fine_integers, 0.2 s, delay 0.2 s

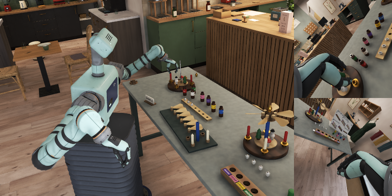R 320 -545 311, 0 0 -100, 100 -8 0, 0, tips 12 36 104, 18 44 105, 3 41 105. L 362 612 179, 4 -1 -100, -96 -26 -3, 29, tips 13 -18 104, 17 -60 105, 3 -61 105. Base. Camera 602 -1241 928, -21 87 -45, 98 19 -10
32023,-54450,31126,-23107,-21244,-43,0,1249,3625,10411,1790,4426,10499,321,4124,10518,36213,61190,17932,-24843,18976,-525,2943,1266,-1847,10426,1745,-6035,10496,329,-6064,10545,0,0,0

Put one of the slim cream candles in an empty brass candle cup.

32024,-54452,31121,-23100,-21242,-47,0,1271,3995,10280,1761,4190,10410,339,3997,10447,38689,51338,18807,-22680,21608,-579,2970,1276,-1820,10428,1742,-6042,10493,332,-6071,10542,-2,-3,-2
